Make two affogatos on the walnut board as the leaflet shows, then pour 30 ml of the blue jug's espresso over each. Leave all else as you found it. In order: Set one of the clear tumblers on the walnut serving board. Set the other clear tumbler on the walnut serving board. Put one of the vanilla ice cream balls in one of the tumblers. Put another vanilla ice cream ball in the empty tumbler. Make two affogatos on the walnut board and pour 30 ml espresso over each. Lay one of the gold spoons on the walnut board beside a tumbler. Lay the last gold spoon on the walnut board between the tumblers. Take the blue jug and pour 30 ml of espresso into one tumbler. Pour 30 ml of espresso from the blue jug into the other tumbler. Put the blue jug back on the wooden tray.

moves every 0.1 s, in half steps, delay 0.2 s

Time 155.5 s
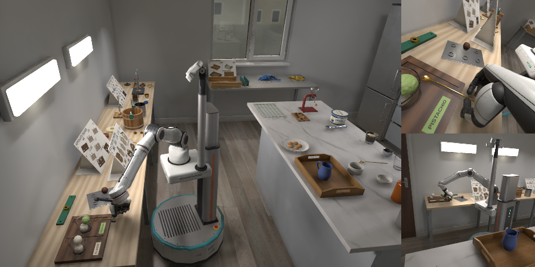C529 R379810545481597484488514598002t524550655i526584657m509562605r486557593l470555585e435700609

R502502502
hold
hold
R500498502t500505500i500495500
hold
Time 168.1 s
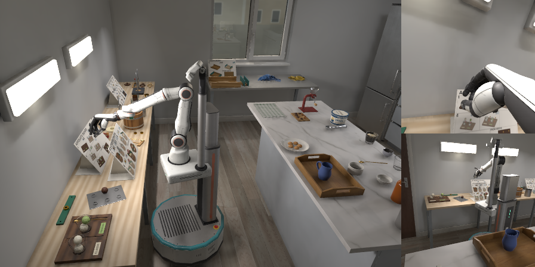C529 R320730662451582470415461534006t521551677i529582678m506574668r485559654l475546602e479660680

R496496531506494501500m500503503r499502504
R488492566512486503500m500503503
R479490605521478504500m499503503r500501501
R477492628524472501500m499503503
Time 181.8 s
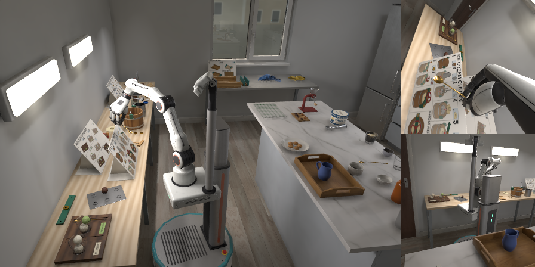C529 R352731704479596518454506412000t521557675i530579677m505578675r484562660l475546602e448669649

R486504391484506502500
R486502391481518506500
R486498391479526509500
R486496389479532509500
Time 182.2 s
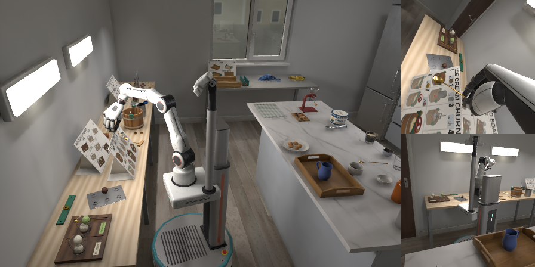C529 R349734680479597510456500410000t521557675i530579677m505578675r484562660l475546602e451665640

R486494389477536511500
R486494391477538513500
R486494391477540513500
R488494393477540513500
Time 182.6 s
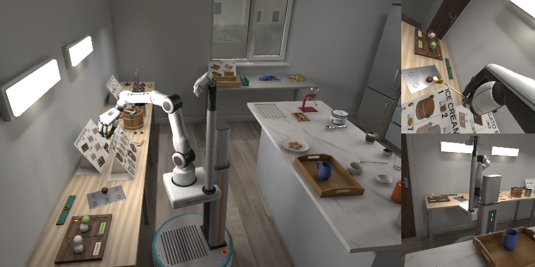C529 R344733656475597501438485423000t521557675i530579677m505578675r484562660l475546602e463660628

R488494391475540513500
R490494388475540511500
R490496390475538511500
R490498390475536509500
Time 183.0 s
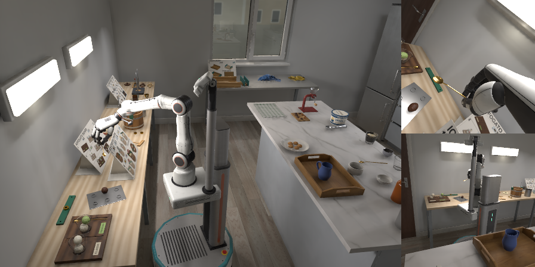C529 R341732632466594494421468449000t521557675i530579677m505578675r484562660l475546602e478658618

R492502392475534507500
R495506394474532505500
R501508409478528503500
R501508427484522500500
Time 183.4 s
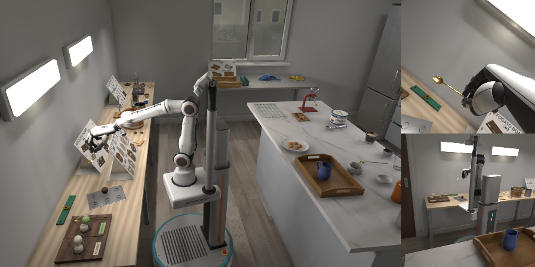C529 R338732608458590488413457478000t521557675i530579677m505578675r484562660l475546602e490659617

R500506436486520500500
R503512425484522498500
R509522410483528494500
R516534401485532490500
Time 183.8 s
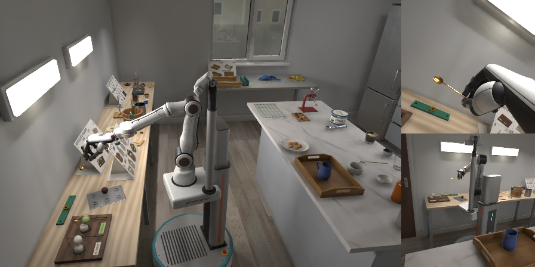C529 R337735591455588484411454501000t521557675i530579677m505578675r484562660l475546602e491659620

R520544401487534490500
R524552406489536489500
R527554410491538489500
R531556409495540489500
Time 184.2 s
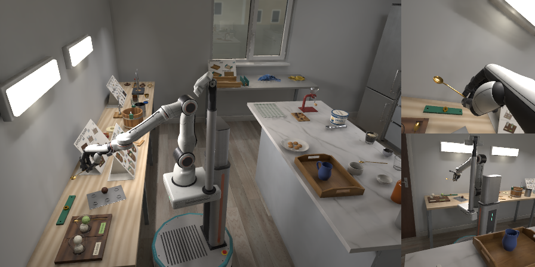C529 R340742570456589484412462528000t521557675i530579677m505578675r484562660l475546602e482658620

R531558409497540488500
R531558409497542492500
R529556412497544494500
R531556409495544495500
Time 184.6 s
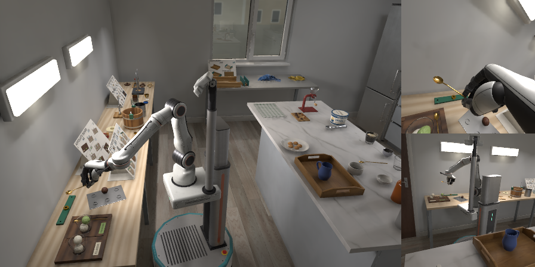C529 R347755550459591492422470555000t521557675i530579677m505578675r484562660l475546602e466660606

R531558409494546497500
R529558412494546499500
R527560412492544499500
R526566418490542499500
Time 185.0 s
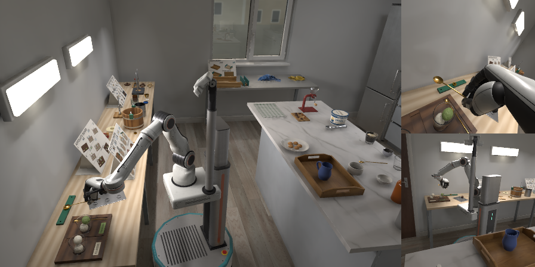C529 R354767531461592503444474579000t521557675i530579677m505578675r484562660l475546602e453670582

R523572425488542502500
R515578444490538499500
R506584465494530497500
R496576486498518498500
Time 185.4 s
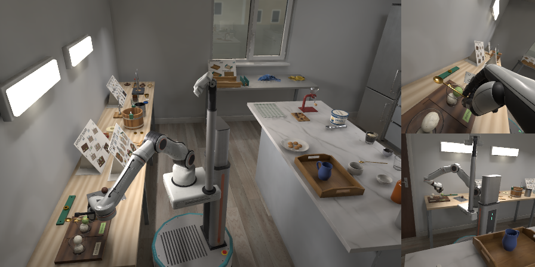C529 R361782512463593510474479594000t521557675i530579677m505578675r484562660l475546602e444690559

R494558499500508498500
R492532503500502498500
R494510503
hold
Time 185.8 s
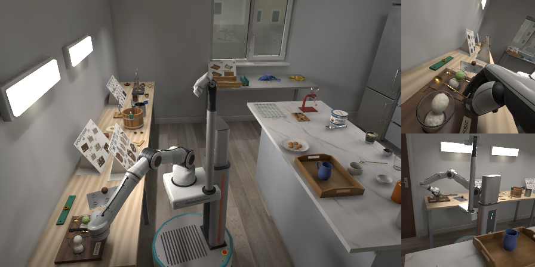C529 R362798507467593515489480597000t521557675i530579677m505578675r484562660l475546602e439707549

hold
hold
hold
R501498504
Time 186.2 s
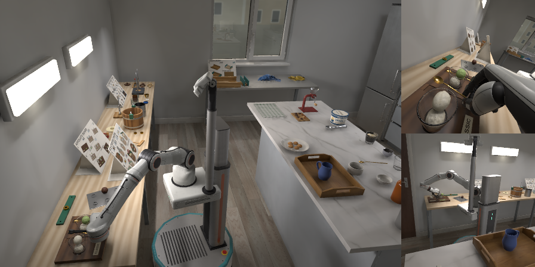C529 R362800507468593515489481597000t521557675i530579677m505578675r484562660l475546602e438708549

R499496508
hold
hold
hold
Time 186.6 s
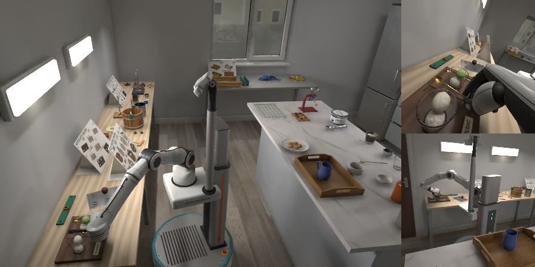C529 R361800508468593515489481597000t521557675i530579677m505578675r484562660l475546602e438707549

R498500502506498497500
R494502501509498495500
R492504501511496495500
R490504501509496495500
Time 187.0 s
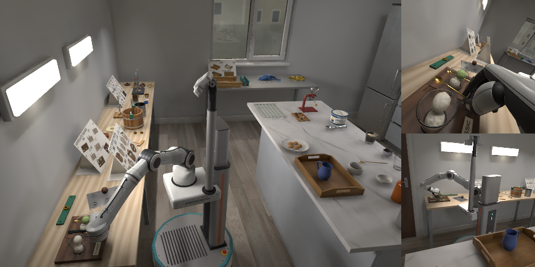C529 R361800508469594517487478597000t521557675i530579677m505578675r484562660l475546602e438708549

R488510502506496497500
R486516500504498498500
R490516501
R494512501
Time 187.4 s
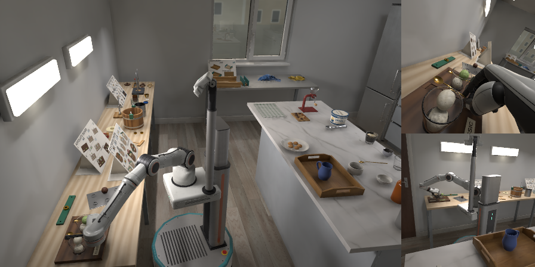C529 R359802508472593522484473595000t521557675i530579677m505578675r484562660l475546602e436714547

hold
hold
hold
hold
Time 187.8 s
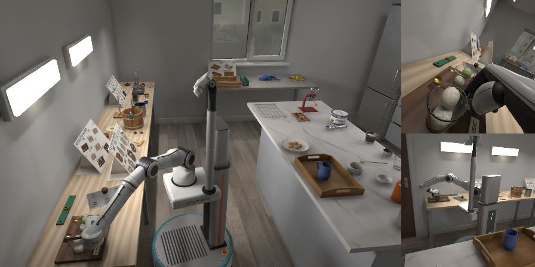C529 R357805508472593523484472595000t521557675i530579677m505578675r484562660l475546602e435718546

R502498502500498502500
R502498502500496500500
hold
hold
hold
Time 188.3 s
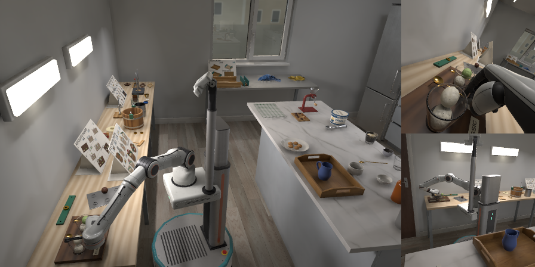C529 R358805507472593522483472595000t521557675i530579677m505578675r484562660l475546602e435717546

Rt501496500i499503500m500503500
Rt502497499
Rt503497499m501503500
Rt501497500i500503500m500503500
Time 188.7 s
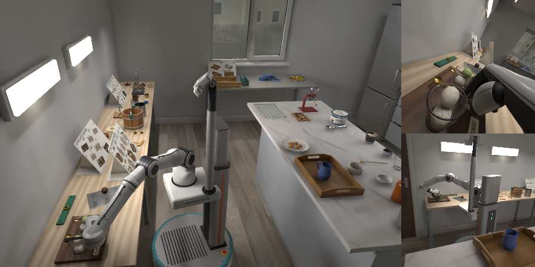C529 R358805507472593522482472595001t521556675i529579677m505578675r484562660l475546602e435717546

Rt499497501i501502500m500503501
Rt498499501m500501501
Ri501499500m500499501
Rt499500501i500498500
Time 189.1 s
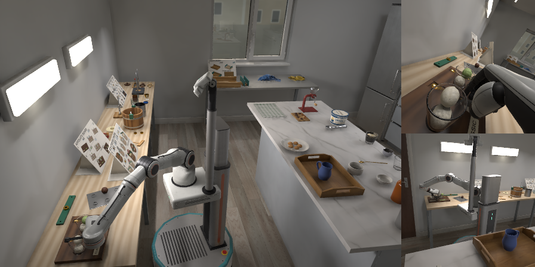C529 R358804507472593522482472595009t523552675i529583677m506582675r484562660l475546602e435717546

Rt499499501m500499501
Rm500500501
Ri500500501m500501501
Rm500501501
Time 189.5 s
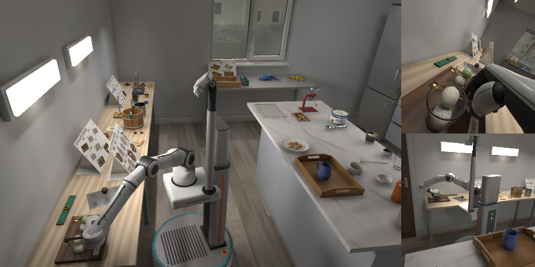C529 R358804507472593522482472595010t521551676i530582678m506582677r484562660l475546602e435717546

R502496504i500501500
R513480504
R525462505
R541448507
R556448511
R564448512
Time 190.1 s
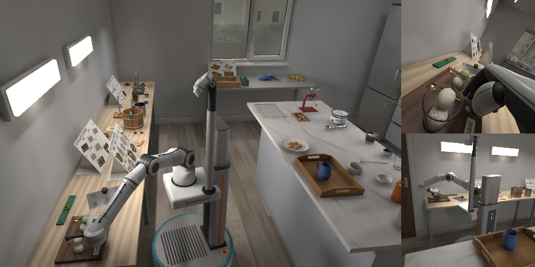C529 R360801508472593522482473595010t521551676i530583678m506583678r484562660l475546602e437712547

R566450512
R556458509
R543468509
R525482507
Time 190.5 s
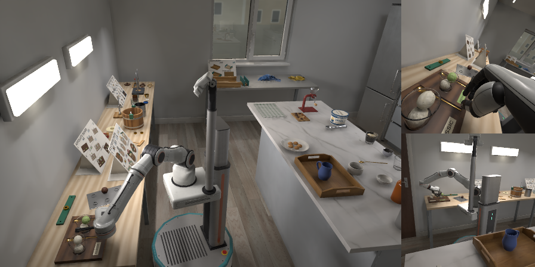C529 R373790509471593521482473595010t521551676i530583678m506583678r484562660l475546602e444699551

hold
hold
hold
R508472513496502502500t500476501i496521502m501484483r502490481l497506487
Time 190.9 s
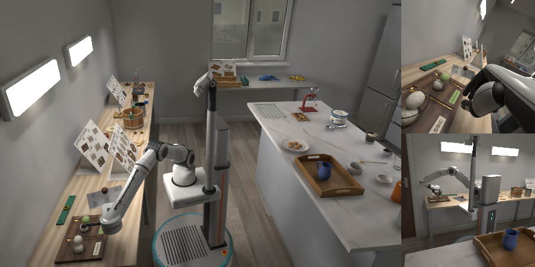C529 R379786510472593522482473595010t521551676i530583678m506583678r484562660l475546602e447695553

R513442525493504505500t501463501i493535501m503475442r502490443l496509483
R521412536489506505500t500460500i493538500m503485433r501497443
R524400543487508506500t500474499i495526499r499505465l498504495
R524396545487510508500i498513499m500503485
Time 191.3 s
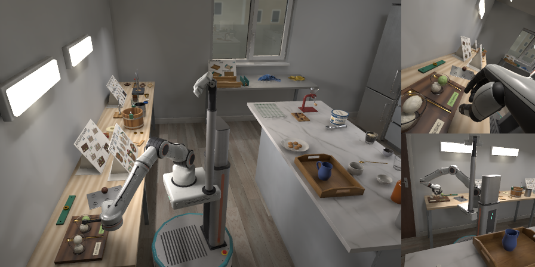C529 R380780512470593520484475595032t521530678i526603680m507562651r487550632l472551590e449690556

R524396545487510508500m500500497
R526394547489510507500m500500499r500501498
R526394547489510505500
R526396545489510505500
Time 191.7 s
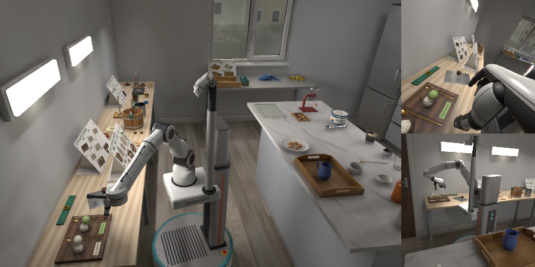C529 R385758521466593511491485598070t521504677i521629678m509561606r486555597l470555584e456675572

R522400544489510507500r500501498
R519414538491508507500
R516430530493506505500
R513446525494506503500
